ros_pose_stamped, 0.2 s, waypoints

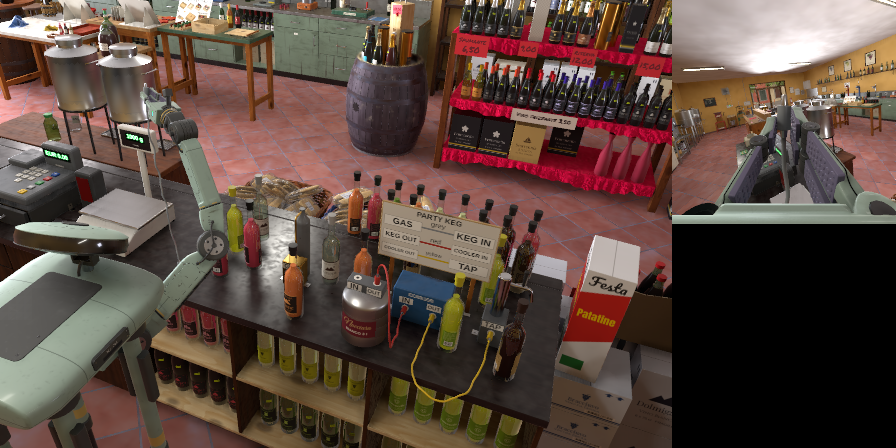R 759 205 704, 51 84 17, 86 -48 -16, 16. Base. Camera -662 -914 1306, 80 25 -54, 32 -95 3
pose: {position: {x: 0.7593, y: 0.2052, z: 0.7039}, orientation: {x: -0.584, y: -0.269, z: -0.633, w: 0.431}}
gripper: {position: 0.0163}
base: {forward: 0.0000, left: 0.0000, turn_left: 0.000}

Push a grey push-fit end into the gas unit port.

pose: {position: {x: 0.7595, y: 0.2052, z: 0.7044}, orientation: {x: -0.583, y: -0.269, z: -0.634, w: 0.431}}
gripper: {position: 0.0000}
